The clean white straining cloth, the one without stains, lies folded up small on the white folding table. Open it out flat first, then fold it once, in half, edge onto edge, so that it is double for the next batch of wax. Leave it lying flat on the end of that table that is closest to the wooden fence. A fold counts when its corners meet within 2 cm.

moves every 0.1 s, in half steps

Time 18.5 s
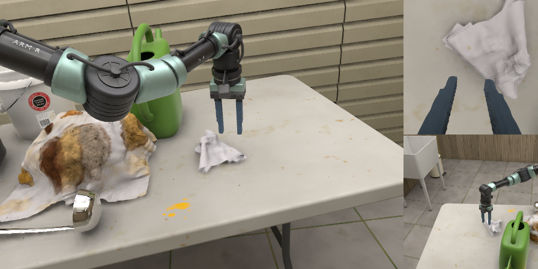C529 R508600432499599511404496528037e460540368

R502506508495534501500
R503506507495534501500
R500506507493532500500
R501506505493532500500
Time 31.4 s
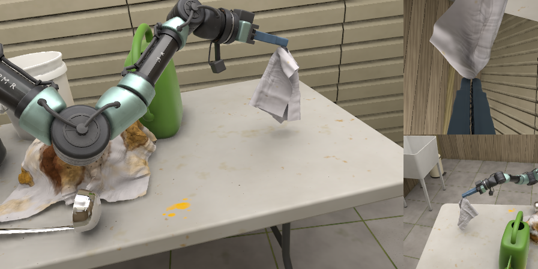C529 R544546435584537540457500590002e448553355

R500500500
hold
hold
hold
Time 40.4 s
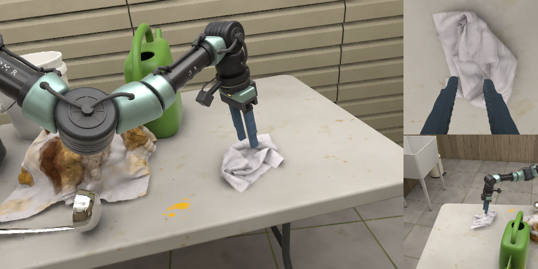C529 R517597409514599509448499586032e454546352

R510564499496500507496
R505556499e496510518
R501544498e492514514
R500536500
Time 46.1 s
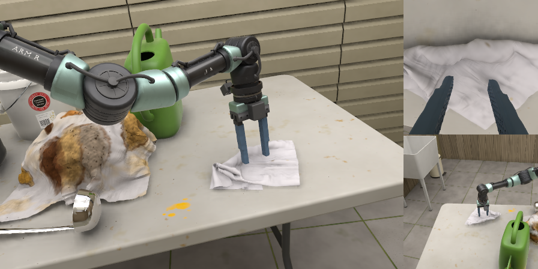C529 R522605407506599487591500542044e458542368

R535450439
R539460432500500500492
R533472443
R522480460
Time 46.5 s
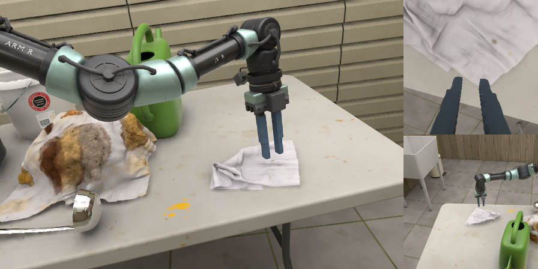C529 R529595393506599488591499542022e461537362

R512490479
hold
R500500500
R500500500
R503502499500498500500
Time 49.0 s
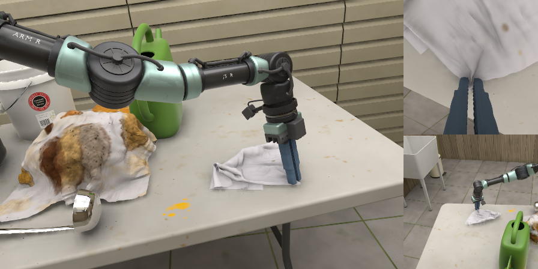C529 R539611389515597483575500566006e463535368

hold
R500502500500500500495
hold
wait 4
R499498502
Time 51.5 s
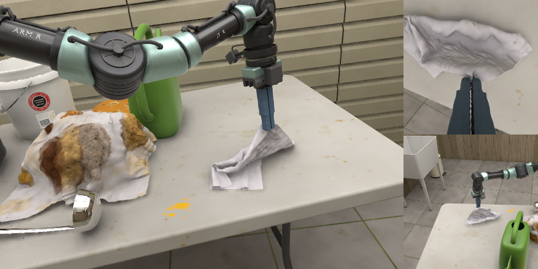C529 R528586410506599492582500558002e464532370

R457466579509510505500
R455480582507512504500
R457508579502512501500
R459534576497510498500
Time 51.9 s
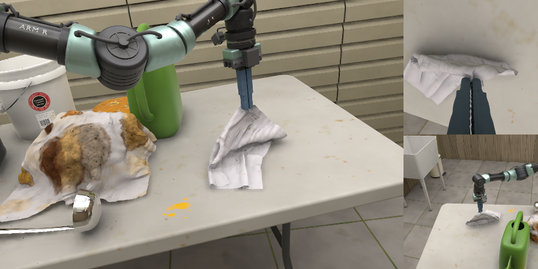C529 R518581428503600495586499551002e463531378

R461552572495508497500
R464558567493506496500
R467564562491506495500
R469564558492506493500
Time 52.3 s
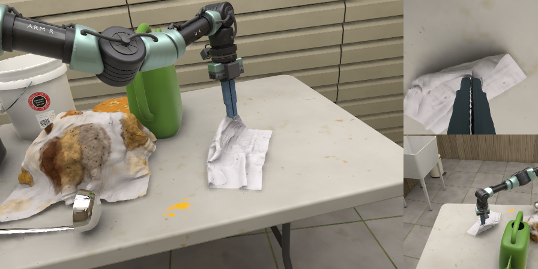C529 R510594443506599489589500546002e459533391

R475552545495504492500
R481538531496500495510
R492520516
hold
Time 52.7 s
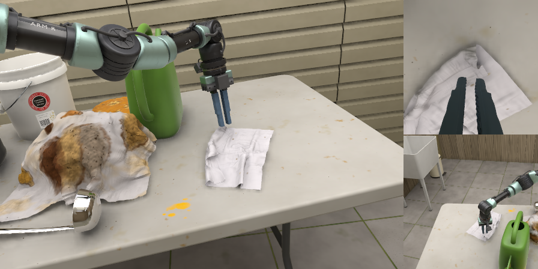C529 R506603450509599485590498545012e455533399

R500500500
R500500500500500500512
hold
R500500500
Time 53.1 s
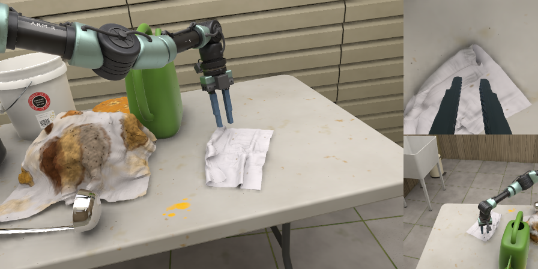C529 R506603450509599485589498545024e455532399

hold
R501496498
R500480500
R500464500e504500493
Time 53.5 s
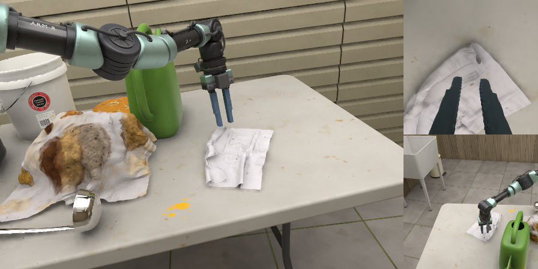C529 R506601450509599485589498545024e456532398

R500456500
R500458500
R500474500
R500492500
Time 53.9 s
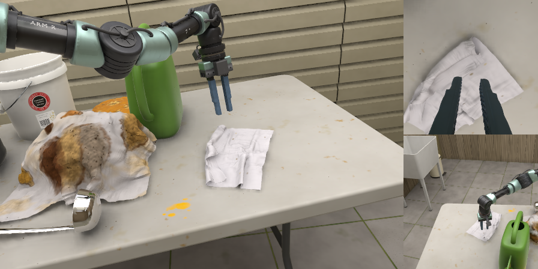C529 R506593450509599486589498545024e457531397

hold
hold
R503502483500492500504
R508506463502484501512
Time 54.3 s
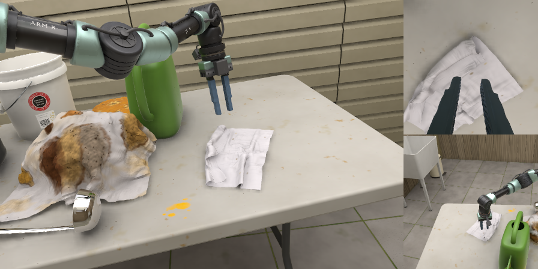C529 R506593449510599486588498547028e457532396

R515510444502476501500
R518512432501470503507
R519512427499468502500
R519512427499468502507
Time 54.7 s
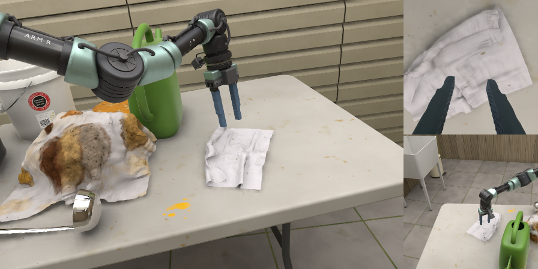C529 R510595435511599489577499564043e459539381

R520512425501468503500
R519512427501468503507
R519512427501468503500e489520444
R520512428499468502503
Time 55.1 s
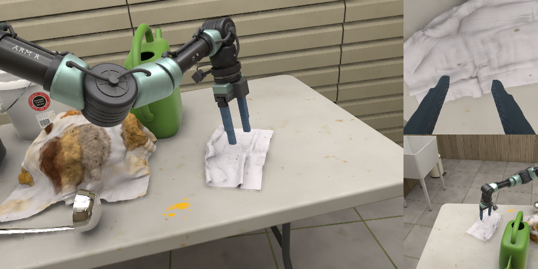C529 R514598418512599492559499581057e457543367

R521516431499468502500
R521518438500468500500
R522522441500468500500
R521526447500470500500
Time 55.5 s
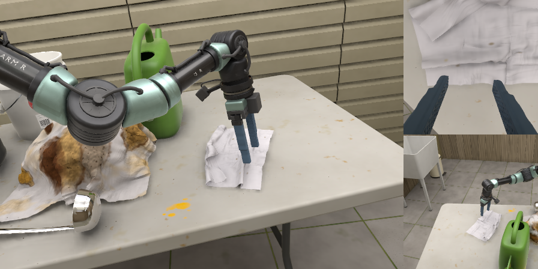C529 R519602404513599495537499593060e455545356

R516534463500480500500
R510538480500490500500
R502536492
R504528498500496500500
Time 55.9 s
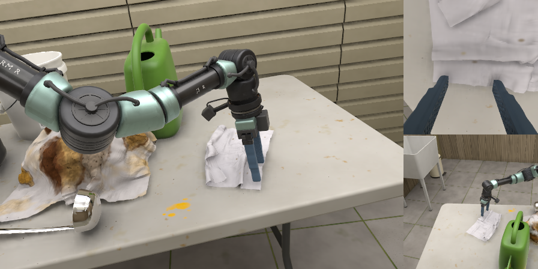C529 R521610399513599497528499596060e454547354

R520516505500490500500
R538504511500482500500
R551502517500476500500
R559502519499472497500
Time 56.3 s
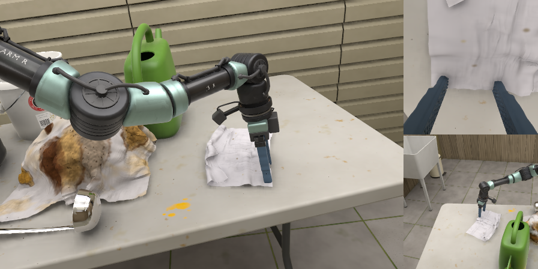C529 R528611401513599498515500599060e458542359

R561502519500470493500
R561502519502470489500
R561502519502470485500
R561502519503470480500
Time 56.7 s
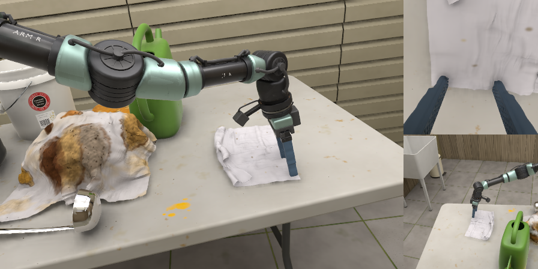C529 R541611405520598502493499600060e463534369

R558502516505472477500
R552500515506474475500
R546500514508476472500
R544500513508478472500
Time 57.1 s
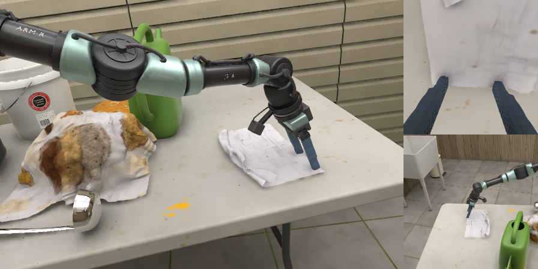C529 R553611408536592511473499596060e463533370

R538502511507482476500
R532498510507486481500
R517484503503492490500
R500468500501496503490
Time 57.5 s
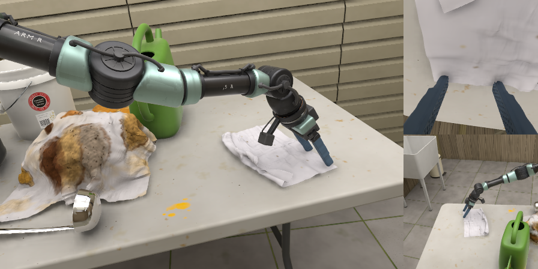C529 R559609410547586519462500593060e463535368

R476454493495498511492
R455450482493500515482
R435460472494502517500e485518440
R424470468493502519477
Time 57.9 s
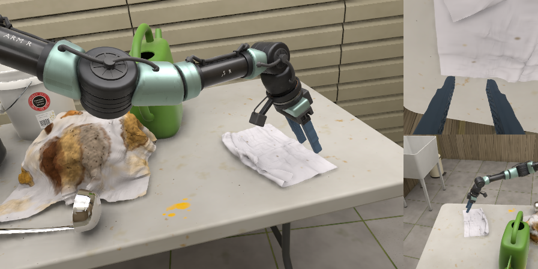C529 R550600406538591516462500593039e462536358

R422476467493500519500
R424478468493500519494
R437484476493500515500
R455488482495500511500
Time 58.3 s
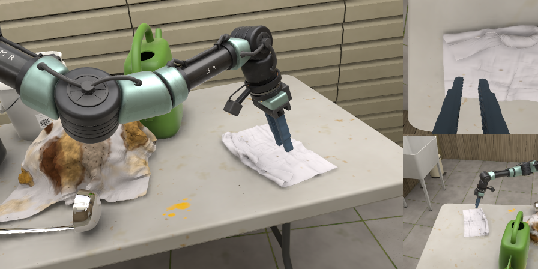C529 R535595400527596511462500593020e458539348

R476494490498500508500
hold
hold
hold
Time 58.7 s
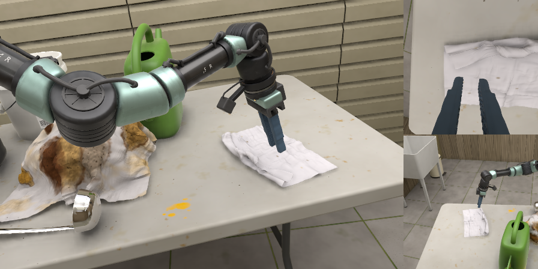C529 R532594399524597510462500593020e457539347

R498508499499492502500
R498516499497482505500
R499522497494474506500
R498524496494470506500
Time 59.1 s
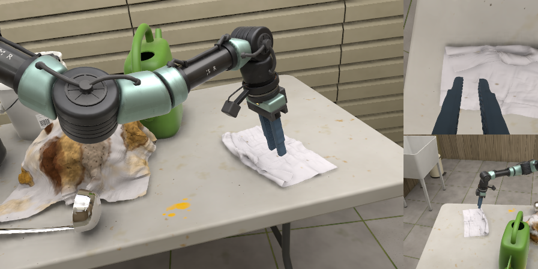C529 R532597398520597510451500587020e458538347

R497526498496468507500
R497526498495468509500e504502521
R498526496493468508500e504506528
R495528497494470506500
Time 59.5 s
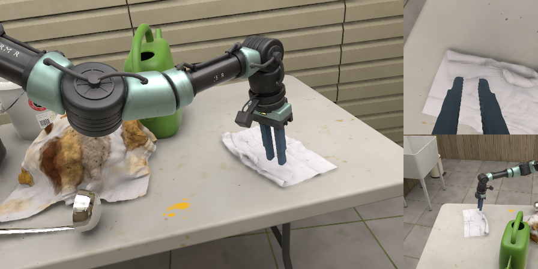C529 R531603398511599510432500573020e459538352

R497530498494472506500
R497534498494476506500
R499532497498486503500
R500526500500494500500
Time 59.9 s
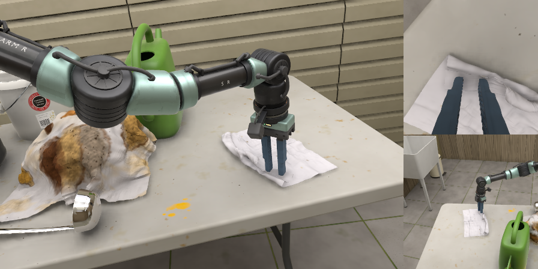C529 R530610397506599508420500560020e461537356

R500514500
R500504500
hold
R500504500500500500492
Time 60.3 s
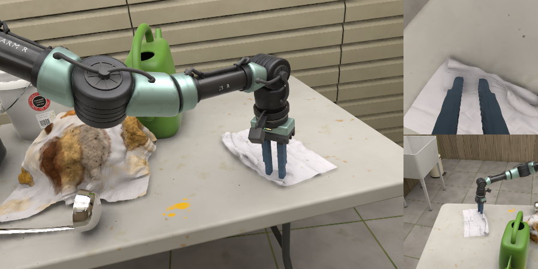C529 R530611397506599508420500560020e461537356

hold
hold
hold
R500502500499502502496
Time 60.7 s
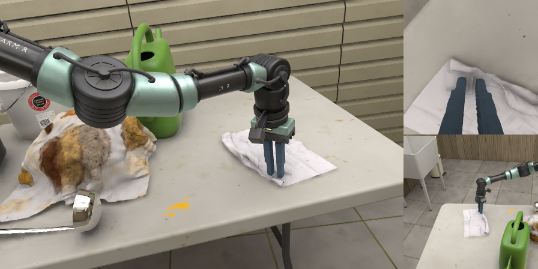C529 R530611397506599508420500560007e461537356

hold
R500504500500500500500
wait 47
R500502500500500500495
hold
hold
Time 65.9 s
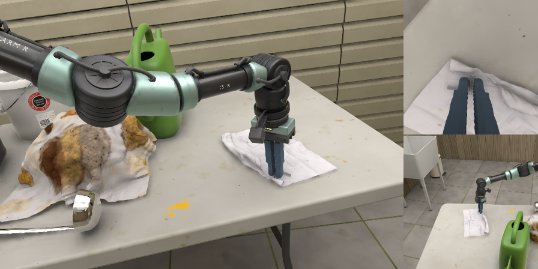C529 R530611397506599508420500560007e461537357

hold
hold
hold
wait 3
R498496499
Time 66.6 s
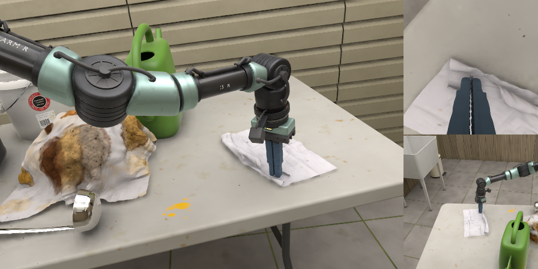C529 R530611397506599508420500560002e461537357

R497488498
R495484497
R495484497
R498490499
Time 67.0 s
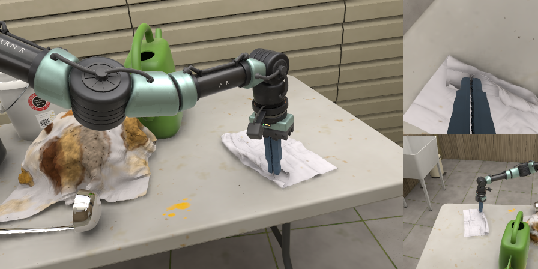C529 R529608396506599508420500560002e460537354

hold
hold
hold
hold
R490492494503508499500
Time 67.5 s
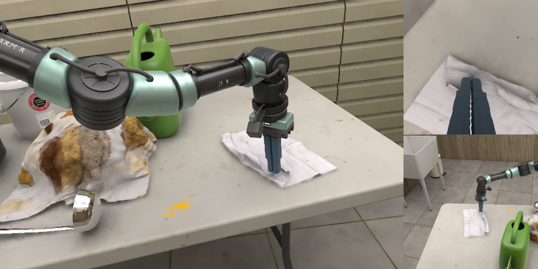C529 R529608396506599508420500560002e460537354

R478486486504518498500
R468482480506526494500
R461482476506530494500
R459490475506532494500e449544460
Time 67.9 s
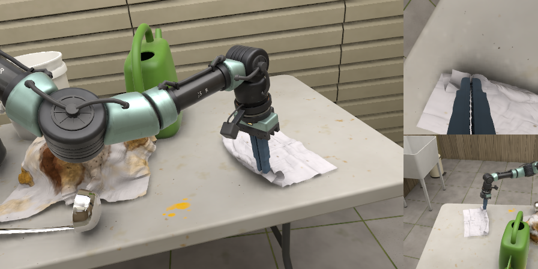C529 R522604392513599511434500575002e453543344

R461500476506532494500
R461508476506532494500
R462514477504530493500
R466520479503524495500
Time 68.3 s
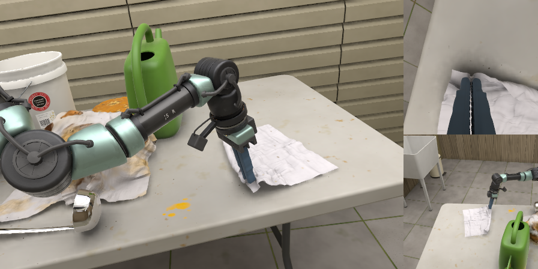C529 R513606387521597511453500588002e440553338

R471522482502520497500
R476520485502514497500
R483518490501510498511
R490512494
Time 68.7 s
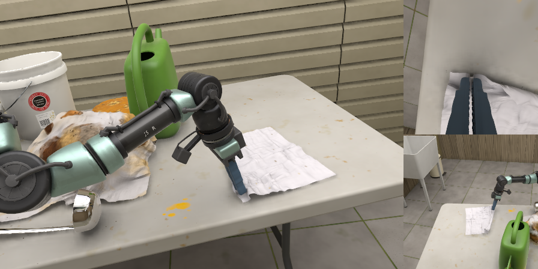C529 R509610384523597510462499592010e431559337

hold
R500500500500500500500
R500500500500500500513
hold
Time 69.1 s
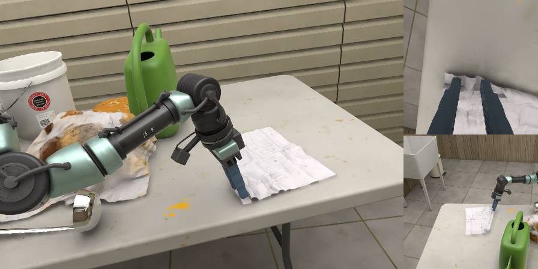C529 R509610384524597510462500593026e431559337

hold
hold
R499496502
R497480505
R496462514
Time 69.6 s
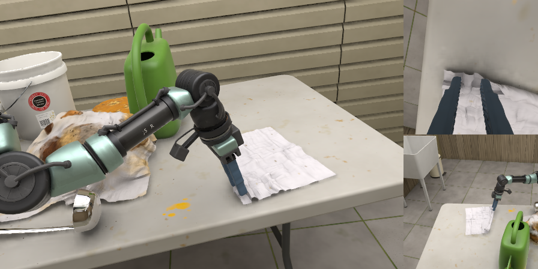C529 R508607385523597510462499593026e431559337

R500450535499500502500
R506446560498500503496
R511452579497500505500
R515462584499500506500
